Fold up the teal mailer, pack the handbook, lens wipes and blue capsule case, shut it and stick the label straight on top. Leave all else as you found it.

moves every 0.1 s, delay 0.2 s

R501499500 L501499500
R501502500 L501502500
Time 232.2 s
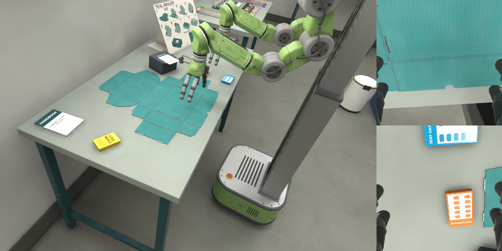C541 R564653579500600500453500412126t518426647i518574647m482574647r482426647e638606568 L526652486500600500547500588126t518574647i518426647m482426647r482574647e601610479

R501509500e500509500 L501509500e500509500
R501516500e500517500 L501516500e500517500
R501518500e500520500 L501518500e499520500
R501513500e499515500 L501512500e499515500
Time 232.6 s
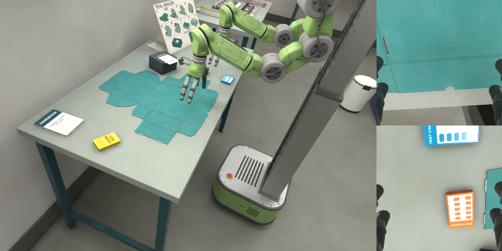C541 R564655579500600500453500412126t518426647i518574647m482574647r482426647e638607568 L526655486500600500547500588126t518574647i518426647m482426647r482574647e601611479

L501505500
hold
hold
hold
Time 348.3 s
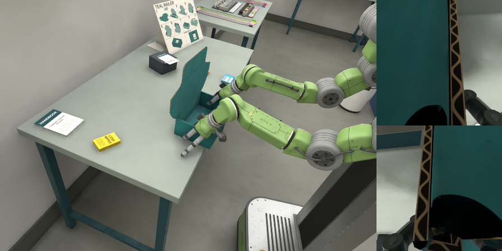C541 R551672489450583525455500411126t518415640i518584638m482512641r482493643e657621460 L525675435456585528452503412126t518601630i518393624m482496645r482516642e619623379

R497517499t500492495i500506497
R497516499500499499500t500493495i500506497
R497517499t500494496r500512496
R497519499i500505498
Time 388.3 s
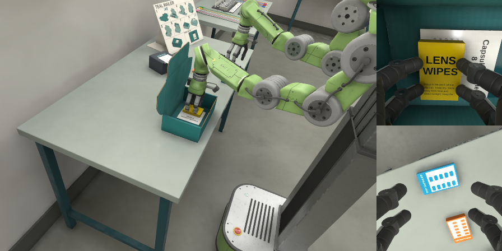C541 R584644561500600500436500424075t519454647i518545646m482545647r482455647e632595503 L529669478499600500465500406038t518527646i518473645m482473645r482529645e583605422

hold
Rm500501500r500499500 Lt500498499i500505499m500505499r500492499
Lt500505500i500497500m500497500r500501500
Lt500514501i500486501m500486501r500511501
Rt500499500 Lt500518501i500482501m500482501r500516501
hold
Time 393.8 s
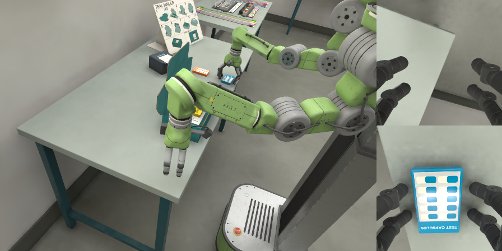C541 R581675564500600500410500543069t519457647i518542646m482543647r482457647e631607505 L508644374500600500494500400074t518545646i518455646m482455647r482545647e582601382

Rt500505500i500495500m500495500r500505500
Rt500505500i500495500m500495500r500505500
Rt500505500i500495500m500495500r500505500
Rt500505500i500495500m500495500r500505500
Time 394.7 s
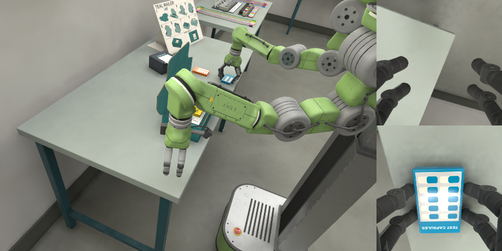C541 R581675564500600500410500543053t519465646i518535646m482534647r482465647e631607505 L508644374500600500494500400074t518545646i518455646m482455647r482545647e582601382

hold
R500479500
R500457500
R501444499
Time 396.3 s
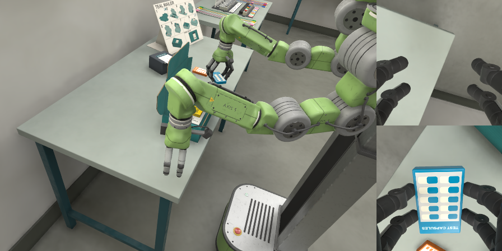C541 R555650516500600501408501462051t519467646i518534646m482534647r482466646e627598489 L508644374500600500494500400074t518545646i518455646m482455647r482545647e582601382

R461499446499477500500
R465499443499477500500
R469499442499477501500
R474499440499478501500
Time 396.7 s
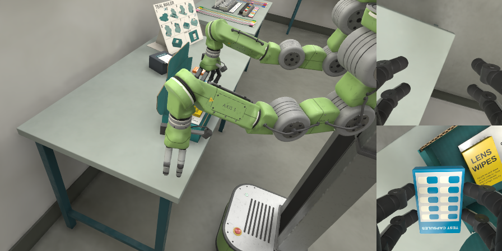C541 R539650493501600501426501433051t519467646i518534646m482534647r482466646e616596484 L508644374500600500493500400074t518545646i518455646m482455647r482545647e582601382

R477499438499478501500 L502499500
R480499437499479501500
R484499440499481501500
R491499463500488501500
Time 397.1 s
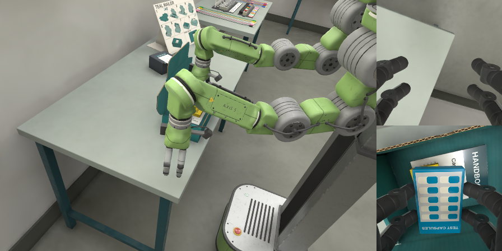C541 R528650468501600501451501413051t519467646i518534646m482534647r482466646e606594475 L508644373500600500494500400074t518545646i518455646m482455647r482545647e582601382

R498499487500495501500
R501499500
R502499502
hold
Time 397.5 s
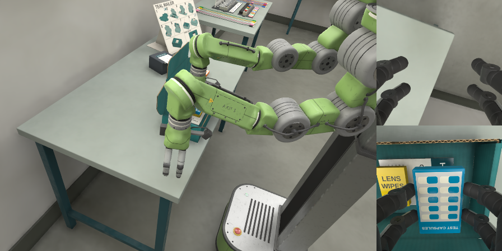C541 R524650454500600501465501406051t519467646i518534646m482534647r482466646e600591468 L508644373500600500494500400074t518545646i518455646m482455647r482545647e582601382

hold
R501500501
hold
hold
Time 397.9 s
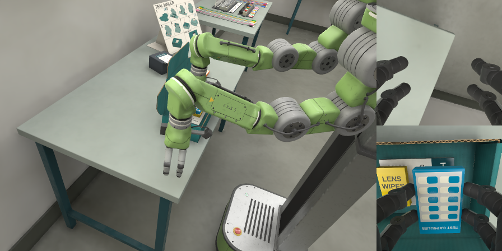C541 R524650455500600501465501406051t519467646i518534646m482534647r482466646e600592468 L508644374500600500493500400074t518545646i518455646m482455647r482545647e582601382

hold
R497511503
R493524504
R494532503
R497532502
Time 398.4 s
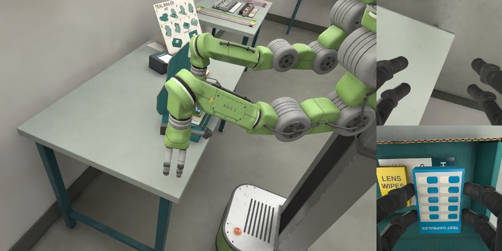C541 R523652455500600501465500406051t519467646i518534646m482534647r482466646e600592468 L508644373500600500494500400074t518545646i518455646m482455647r482545647e582601382

R500530501
R501527501
R501521501
R501514501
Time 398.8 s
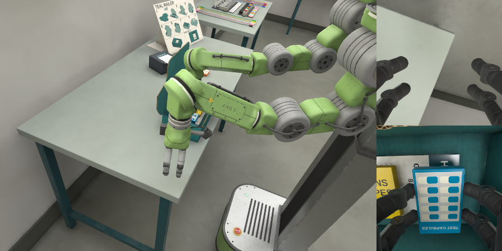C541 R521665456501600501465501406051t519467646i518534646m482534647r482466646e598597468 L508644373500600500494500400074t518545646i518455646m482455647r482545647e582601382

R502507501
hold
hold
Rt500507499i500490498m500490498r500510498
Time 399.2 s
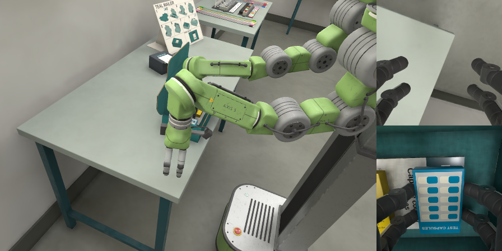C541 R521672456500600501465501406051t519467646i518534646m482534647r482466646e597599468 L508644373500600500494500400074t518545646i518455646m482455647r482545647e582601382

R501500500t500502500i500496500m500496500r500503500
Rt500499500i500501500m500501500r500499500
Rt500499500r500499500
Rt500499500i500502500m500502500r500499500
Rt500498500i500502500m500502500r500498500
Rt500494500i500506500m500506500r500495500
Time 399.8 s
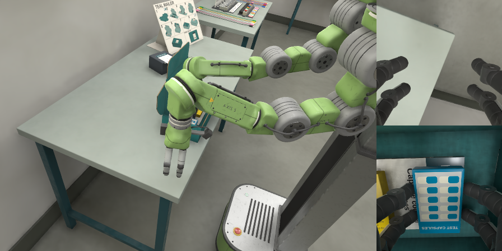C541 R521672456500600501465501406054t519465647i518535646m482535647r482464647e597599468 L508644373500600500494500400074t518545646i518455646m482455647r482545647e582601382

Rt500490500i500510500m500510500r500490500
hold
hold
hold
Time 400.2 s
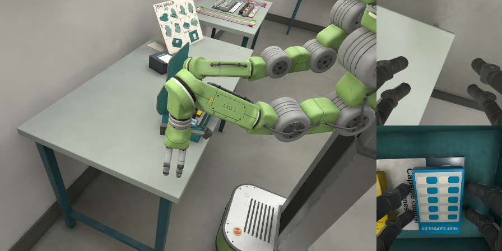C541 R521672456500600501465501406070t519457647i518543646m482543647r482458647e597599468 L508644373500600500494500400074t518545646i518455646m482455647r482545647e582601382

hold
R501495501
R501478501
R503459500
R510448497e507493500 Le499499500
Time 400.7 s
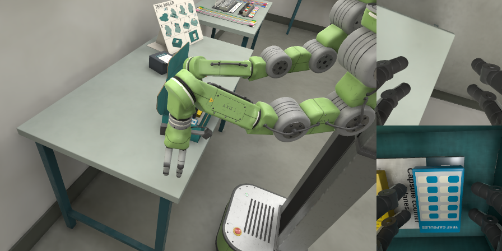C541 R521671456500600501465501406075t519454647i518546646m482546647r482454647e597599468 L508644373500600500494500400074t518545646i518455646m482455647r482545647e582601382

R516449495
R513466496
hold
hold
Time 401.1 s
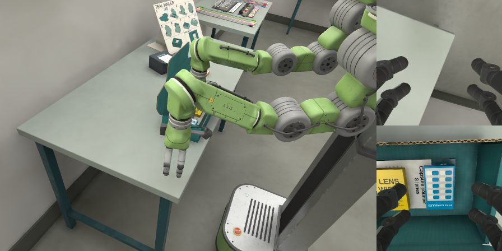C541 R525651455499600500465500406075t519454647i518546646m482546647r482454647e601596468 L508644373500600500493500400074t518545646i518455646m482455647r482545647e582601382

hold
B499499500
B494492502
B486481505
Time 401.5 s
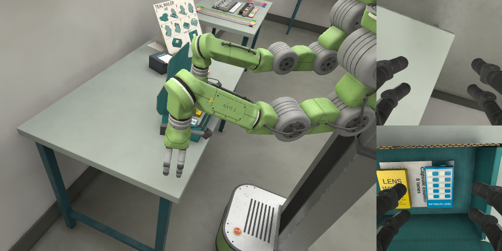C541 R525650455500600501465501406075t519454647i518546646m482546647r482454647e601595468 L508644373500600500493500400074t518545646i518455646m482455647r482545647e582601382

R505498502 B480472508
L507495504500500501500 B479471508
L505496503 B484478505
hold
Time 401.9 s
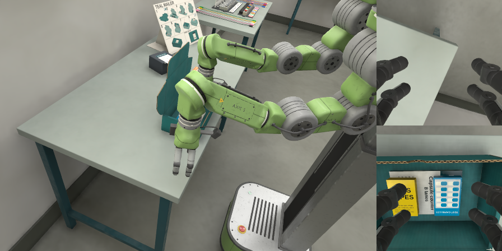C541 R533650457500600501466501406075t519454647i518546646m482546647r482454647e608595472 L517644376500600500495500400074t518545646i518455646m482455647r482545647e590601386

hold
hold
hold
hold
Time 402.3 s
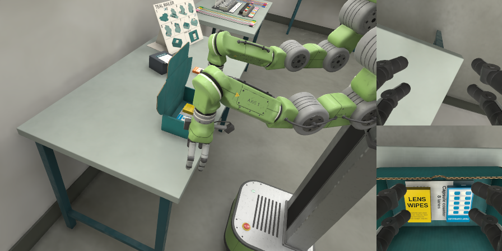C541 R539650461499600500467500406075t519454647i518546646m482546647r482454647e613594475 L523643379500600500496500400074t518545646i518455646m482455647r482545647e596601389

hold
hold
hold
hold
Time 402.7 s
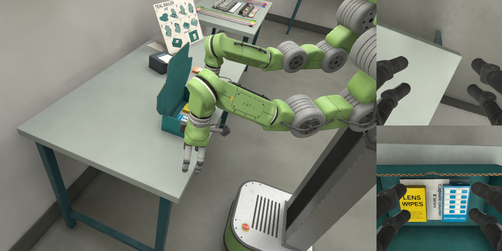C541 R538650460500600501467501406075t519454647i518546646m482546647r482454647e613595475 L522644378500600500496500400074t518545646i518455646m482455647r482545647e596601388

hold
R505493524499490505500t500502500i500498500m500499500r500502500 L495492512501513501500t500498500i500502500m500502500r500498500
R513485549499481509500t500507500i500492500m500493500r500507500 L493481525501526502500t500492500i500508500m500507500r500493500
R518481563498477512500t500512500i500488500m500488500r500512500 L492475533501533502500t500487500i500512500m500512500r500488500e489487509
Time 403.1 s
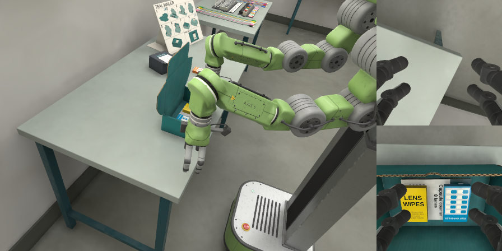C541 R537650460499600500468500405075t519454647i518546646m482546647r482454647e613594475 L521644378500600500494500400074t518545646i518455646m482455647r482545647e596601389

R517481563498476512500t500512500i500488500m500488500r500512500 L492476534501533502500t500488500i500512500m500512500r500488500e489483509
R515482561499476511500t500512500i500488500m500488500r500512500 L490478532502533502500t500488500i500512500m500512500r500488500
R513482559499476511500t500501500i500498500m500498500r500502500e519511523 L489480530502532502500t500497499i500505499m500505499r500495499
R513483559499476511500t500509498i500486497m500486497r500514497e513512523 L488480529502532502500t500487497i500520495m500520495r500480495e487485509
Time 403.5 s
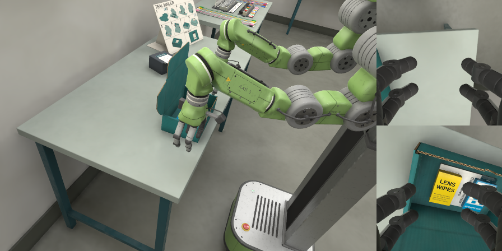C541 R543642485483598494501495400050t519467647i518534646m482534647r482466647e626601485 L517634392498600502450501413048t518532646i518467646m482467647r482533647e593596392

R513482560499476511500t500503500i500498500m500497500r500502500e509508524 L488479530502532502500t500497500i500503500m500504500r500496500e487482510
R514482560499476511500t500504500i500496500m500496500r500504500e505501526 L488477531502533502500t500492499i500510498m500511498r500489498e486480510
R512484557498476512500t500510498i500487497m500486497r500514497e501496528 L488480531502533502500t500503502i500495503m500495502r500505502
R500487544494476513500t500501500i500500501m500499500r500501500 L484483530503532502500
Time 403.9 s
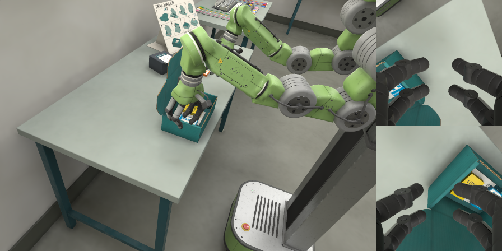C541 R548635509471594484536496407035t519474646i518525646m482525646r482474646e633606495 L512626404498600506416501445028t518523645i518479645m482479645r482521645e587590395

R486490527490476514500i500503501 L478488529504532501500
R474494510487477514500i500506502 L470493527504532500500
R467497499485478513500m500503501r500497501e485496516 L464496525505532500500i500499500e462474511
R465498494483478513500e468485528 L462498526505532500500
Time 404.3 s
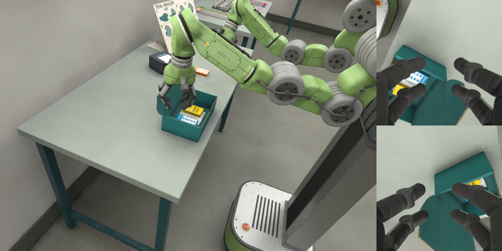C541 R546630525462585463566496425031t519476646i518524646m482523646r482477646e631603507 L504620417500599511401501490033t518525647i518476647m482476646r482524646e578584400

R465497494483478513500 L465498524505530501500
R469497495485481512500 L479498515503519501500
R472497495487484511500 L493497505502507502500
R479498494489487509500
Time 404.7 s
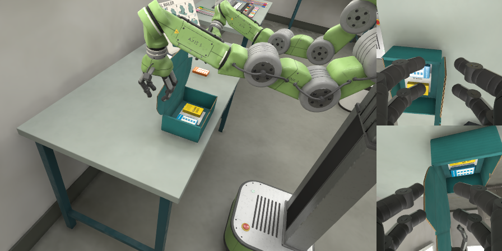C541 R531629522465565433587495451033t519475646i518525647m482525647r482475646e618597519 L489620427508598515406502533034t518525647i518475647m482475646r482525646e561574405

R490497495494493505500
R498499496
hold
hold
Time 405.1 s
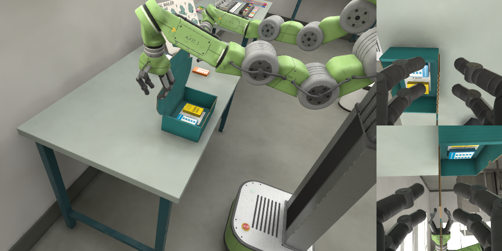C541 R523628521471552420594499465033t519475646i518525647m482525647r482475646e606587527 L488619428507598516406500535034t518525647i518475647m482475646r482525646e559573405

hold
hold
hold
R503499498 L503500499
hold
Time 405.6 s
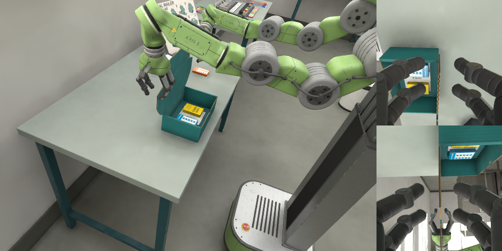C541 R523628521470553420593499464033t519475646i518525647m482525647r482475646e606587527 L488620428507598516406501535034t518525647i518475647m482475646r482525646e559573405

hold
hold
R499506493i500499500m500499500r500501500 L504505506t500499500i500502500r500499500
R496512487t500504500i500495500m500495500r500505500 L506512512t500495500i500506500m500504500r500495500
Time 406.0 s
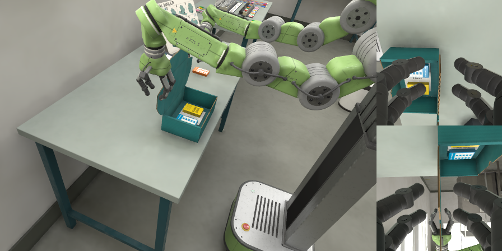C541 R523628520470553421593499464033t519475646i518525647m482525647r482475646e606588526 L489620428507598516406500535034t518525647i518475647m482475646r482525646e560574405

R495515484m500495500 L507516515t500495500
R495514484t500504500i500495500m500495500r500505500 L506515514t500495500i500506500m500504500r500495500
R496515484t500504500i500495500m500495500r500505500 L507515514t500495500i500506500m500504500r500495500
R496514484t500504500i500495500m500495500r500505500 L507513513t500495500i500506500m500504500r500495500
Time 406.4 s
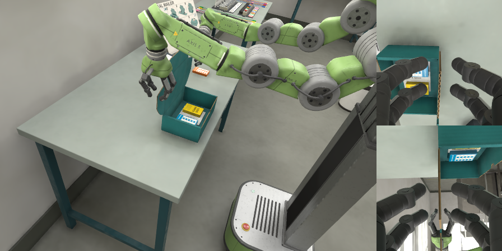C541 R521632516471553420594499465027t519478646i518521647m482521647r482478646e605590524 L490624432507598516406501535025t518521647i518480647m482478646r482521646e561577407

R498509490t500504500i500495500m500495500r500505500 L505509508t500495500i500506500m500504500r500495500
Rt500504500i500495500m500495500r500505500 Lt500495500i500506500m500504500r500495500
Rt500504500i500495500m500495500r500505500 Lt500495500i500506500m500504500r500495500
Rt500504500i500495500m500495500r500505500 L502499499t500495500i500506499m500504500r500495500
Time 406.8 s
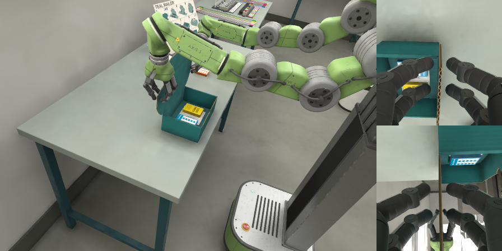C541 R519638511471553420594499465016t519483646i518516647m482516647r482484647e604593522 L492630437507598516406501535012t518515647i518486647m482482646r482516646e562581409

R502498499500499501500t500504500i500495500m500495500r500505500 Lt500495500i500506499m500504500r500495500
R502499498500501501500t500504500i500495500m500495500r500505500 L502499499500499500500t500495500i500505500m500504500r500495500
R505499497500508500500t500504501i500495500m500494500r500505500 L505499499500492500500t500500499i500501500m500504500r500495500
R509500495500515499500t500504501i500498500m500498500r500505500 L508499499500484500500t500501499i500500499m500504500r500495500
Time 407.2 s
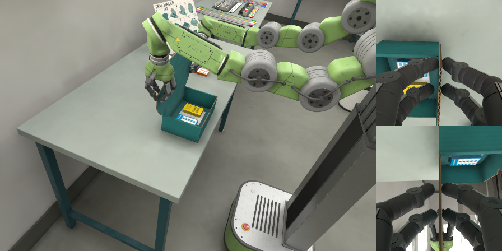C541 R519638511471553420594499465006t519488646i518510647m482510647r482490647e604592522 L492630437507598516406500535001t518509647i518492647m482487646r482510647e562581409

R511499494500519500500t500501500i500498499m500497499r500502499 L510499499500480500500m500504500r500499500
R511499493500520500500t500509495i500487493m500485492r500513493 L510499499500480500500t500495498i500508497m500505498r500494497
R510499492500521500500t500517490i500476486m500473485r500524486 L509499499500480500500t500485494i500519491m500517492r500483491
R509499492499521500500t500523487i500471482m500467479r500531481 L508500499500480500500t500478489i500528484m500527484r500473483
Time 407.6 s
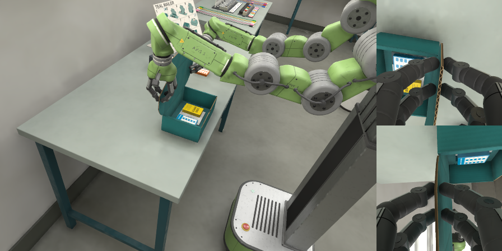C541 R521638510457554427586499449001t519491648i518507647m482509648r482492647e615604516 L494630437503598517401501517002t519510647i518492647m482490647r482507647e566583408

R507500492499520500500r500530481 L508500501500480500500t500476487i500529481m500530481r500471481
R506499491500520500500i500473483 L508499502500480500500
R506499490500521501500t500522487i500474484 L508499503500480500500r500472482
R506499489499521501500 L508499503500480500500
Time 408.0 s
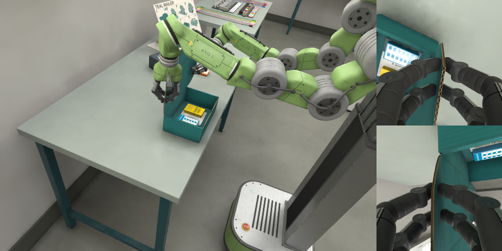C541 R524638508438554443568499426000t519491646i518504645m482507646r482494646e630614506 L497630436498599517401500489000t518509647i518496646m482491646r482504646e571585408

R505499489499520501500 L508499503501480500500
R505499489500520501500 L508499504501480500500
R504500489500520501500 L509499504501480501500
R504500489500519502500 L509499504502482502500
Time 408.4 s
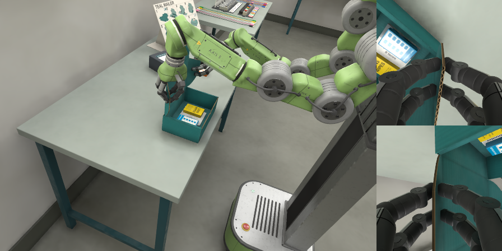C541 R526638505424554463544500410000t519492646i518504645m482506646r482494646e642620496 L499630437494599515408500461000t519509646i518496645m482492646r482504646e576587408

R504501488500518503500 L509500505502483502500
R504501488500518504500 L509500505502482502500
R503501488500518504500 L509500505502482503500
R503501489500518503500m500470481 L510500505502483503500
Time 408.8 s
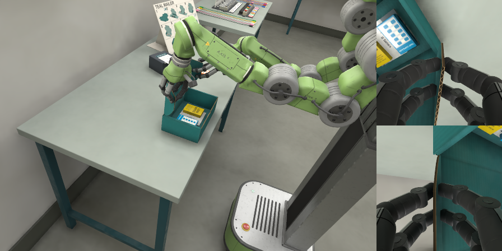C541 R527638502416552486518501402000t519492646i518504645m482506646r482493646e652623490 L502630438488598514422499437000t519508646i518496645m482492646r482505646e581589408

R504502488500518505500 L511501505503483504500
R504503487501518508500 L512502505505482506500
R504504486501519509500 L513503505506481507500
R504505486501518509500 L513503504506482507500
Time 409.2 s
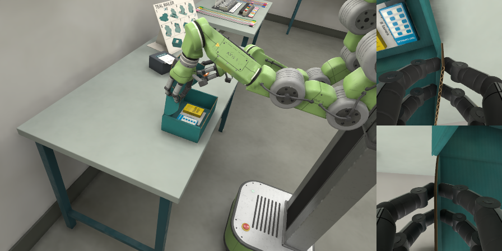C541 R529639499413548508492502400000t519492646i518505645m482506646r482493646e659624486 L505630439480597512441498419000t519508646i518496645m482492646r482505646e588592408

R505506488501514511500 L513505502506487509500
R506507491502509512500 L513506501506492510500
R506508492503506512500 L513507499506494511500
R506509493503505512500 L513508499506495512500
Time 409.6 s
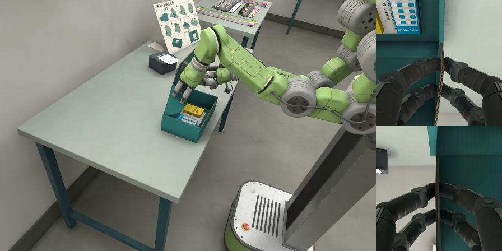C541 R530640495412536531467501406000t519492646i518505645m482505646r482493646e662627485 L510632440467593513463500407000t519508646i518496645m482492646r482505646e599598406

R507511494504503514500 L514510498506497513500
R508512495505501515500 L514512498506500514500
R508514496506500515500 L514513497506501516500
R507513496505499514500 L513513497505501515500
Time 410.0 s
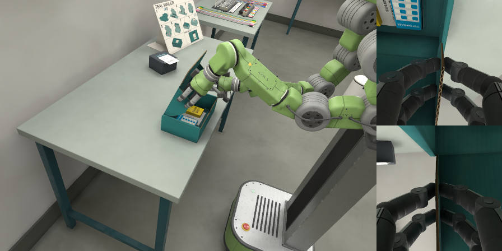C541 R533643493410519539460498408000t519492646i518505645m482505646r482493646e665631485 L514635439451586517471502404000t519508646i518496645m482492646r482505646e613607401

R504509496504499510500 L509508498503501510500
hold
R500502498
R501502499500499500500 Lt500477487m500527484
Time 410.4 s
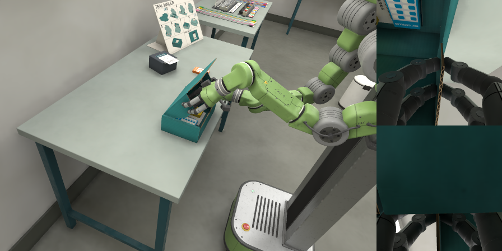C541 R535647492408499540460497408000t519492646i518505645m482505646r482493646e666634486 L519640438437574522470503405000t519508646i518496646m482492645r482505646e627613395

Ri500473484r500532480
L502499501
Lt500482490i500523487m500521488r500477487
Lt500494498i500508497m500508497r500492497
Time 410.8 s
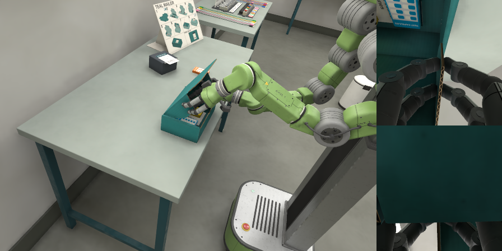C541 R535647492408498539461497408000t519492646i518505645m482505646r482493646e667634486 L518640438436574523470503405000t519508646i518496646m482492645r482505646e627614395

Lt500501500i500499500m500499500r500501500
Lt500501500m500499500
Lt500501499i500499499m500498499r500501499
Lt500501499i500498499m500498499r500501499
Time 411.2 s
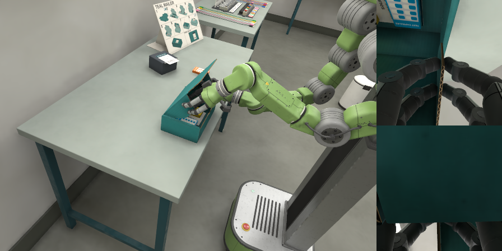C541 R535647492408498539461497408000t519492646i518505646m482506646r482493646e667634486 L519640438436573523470503405000t519511647i518494646m482491646r482508647e627614395

Lt500505499i500493500m500494500r500506499
Lt500511499i500486501m500488501r500513499
Lt500517499i500482501m500483501r500519499
Lt500518500i500481501m500481501r500519501
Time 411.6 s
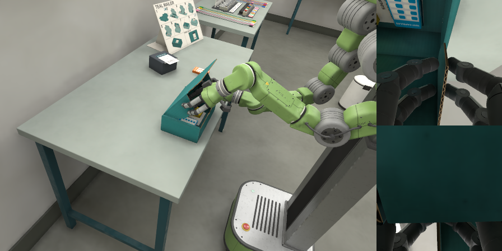C541 R535647492408498539461497408000t519492646i518505646m482506646r482493646e667634486 L519640438436573523469503405010t519516647i518490646m482487645r482512646e627614395

Lt500513501i500483501m500484501r500515501
Lt500506500i500489500m500491500
hold
hold
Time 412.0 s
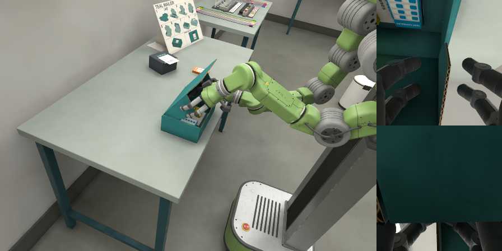C541 R535647492408498539461497408000t519492646i518505646m482506646r482493646e667634486 L519640438436573523469503405051t519535647i518468647m482467647r482533647e627614395

Ri500474485r500532479 Lm500499500
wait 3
L502497499
L511487495
L520477490498501500500
R501501499 L519473484490502496500
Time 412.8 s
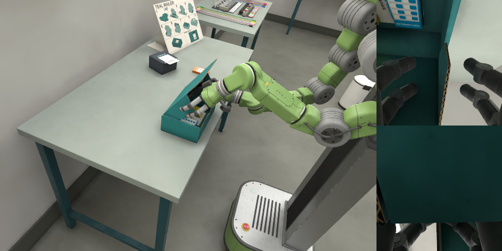C541 R535647492408498539461497408000t519492646i518505646m482506646r482493646e667634486 L519640438436573523469503405055t519536646i518465647m482465646r482535647e627614395

L511475479480504492500
L501478477475509489500e470487513
Re500500500 L495482478476515488500e461493515
L490483481482522488500e461492512
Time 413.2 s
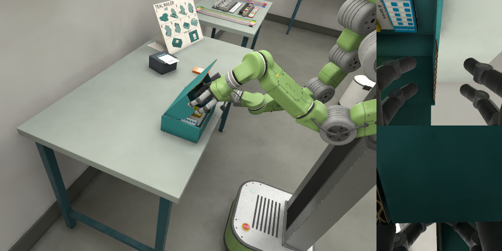C541 R536647492408498539461497408000t519492646i518505646m482506646r482493646e666634486 L525630432440579514466492406055t519536646i518465647m482465646r482535647e628609394

L488484484488527488500e462489508
L487485486492530488500e461486504
Re499501500 L487486487493531489500e463479501
Re500502500 L488485488494531489500e465473500
